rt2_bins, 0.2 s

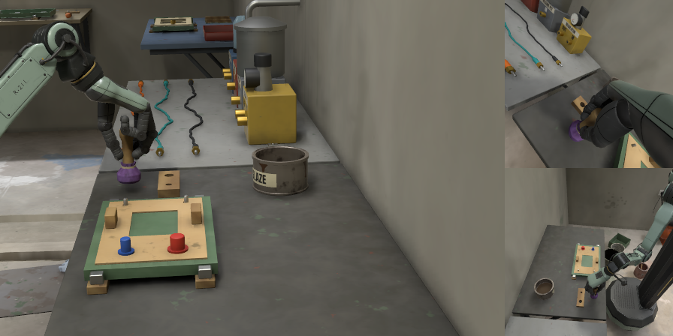R 451 371 87, 0 0 -100, 94 34 0, 12, tips 19 39 148, 31 68 150, 8 72 149, -13 49 70. Camera 645 -1110 517, 4 95 -31, 100 -4 -2

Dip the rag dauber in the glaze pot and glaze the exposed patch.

0 149 128 151 128 128 128 255 129 129 127 128 127 128 128 127 128 128 128 127
